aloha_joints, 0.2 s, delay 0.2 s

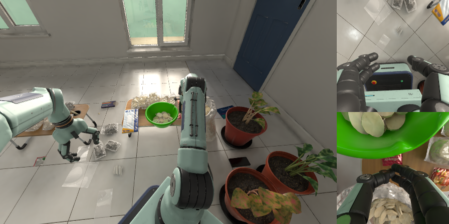R joints 49 49 -9 60 -20 66 -27, 467 -784 304, 4 4 -100, 71 -71 0, 0, tips 0 -6 175, 15 5 177, -15 6 176. L joints -59 44 -35 89 -14 75 96, 528 -70 551, 0 0 -100, 0 -100 0, 75, tips 0 50 177, 15 -48 178, -15 -48 178. Torso joints 7. Camera 23 -63 1098, 46 -55 -69, -77 -64 0
[-1.037, 0.762, -0.609, 1.557, -0.248, 1.309, 1.674, 0.49, 0.000, 0.050, 0.177, 0.015, -0.048, 0.178, -0.015, -0.048, 0.178, 0.862, 0.850, -0.165, 1.041, -0.343, 1.147, -0.477, 0.00, 0.000, -0.006, 0.175, 0.015, 0.005, 0.177, -0.015, 0.006, 0.176, 0.007]

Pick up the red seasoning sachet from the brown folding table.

[-1.037, 0.762, -0.609, 1.557, -0.248, 1.309, 1.674, 0.49, 0.000, 0.050, 0.177, 0.015, -0.048, 0.178, -0.015, -0.048, 0.178, 0.887, 0.840, -0.158, 1.110, -0.211, 1.084, -0.279, 0.08, 0.000, -0.018, 0.177, 0.015, 0.016, 0.178, -0.015, 0.016, 0.178, 0.007]
